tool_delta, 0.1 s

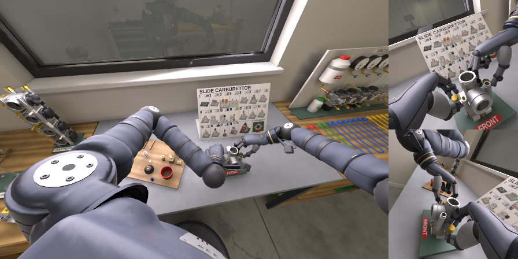R 228 547 332, -32 93 -17, -91 -24 34, 21, tips 15 29 125, 23 64 126, 6 65 125, -10 40 66, -21 39 60. L 130 547 314, 32 91 25, 8 24 -97, 15, tips 18 -33 123, 25 -65 126, 5 -61 124, -10 -43 56, -22 -42 51. Base. Head 32 48. Camera 632, 0 74 67, 100 0 0

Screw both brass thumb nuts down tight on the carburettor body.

R499500500502502493488t501514495i499492497m499494498r500500500l500500499 L500500500503498492486t499484493i497510496m501506498r500502509l501503507 B500500500
